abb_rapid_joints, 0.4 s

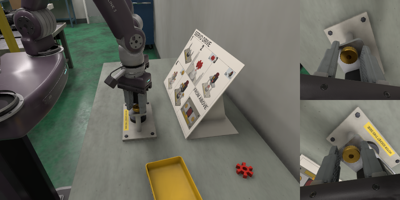R joints -22 21 31 103 0 26 -33, 385 -59 121, -1 0 -100, -82 57 0, 38. L joints -16 24 24 108 0 24 -108, 395 96 120, -1 0 -100, 83 -56 -1, 38. Torso joints 781. Base. Camera 379 -579 489, 8 83 -55, 99 -12 -4
T_ROB_R: MoveAbsJ [-21.9,20.9,30.6,103.2,-0.2,25.6,-33.4], vmax, fine, tool0;
T_ROB_R: g_MoveTo 37.9;
T_ROB_L: MoveAbsJ [-15.6,24.4,24.1,107.8,-0.2,24.1,-108.3], vmax, fine, tool0;
T_ROB_L: g_MoveTo 37.9;
Set_torso [781.3];
Set_base [0.0,0.0,0.0];

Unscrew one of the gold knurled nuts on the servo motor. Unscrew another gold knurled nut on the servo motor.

T_ROB_R: MoveAbsJ [-21.8,20.4,32.9,101.4,-0.6,25.8,-52.6], vmax, fine, tool0;
T_ROB_R: g_MoveTo 0.0;
T_ROB_L: MoveAbsJ [-15.5,25.5,22.9,109.1,0.3,22.7,-89.7], vmax, fine, tool0;
T_ROB_L: g_MoveTo 0.0;
Set_torso [785.4];
Set_base [0.1,0.0,0.0];
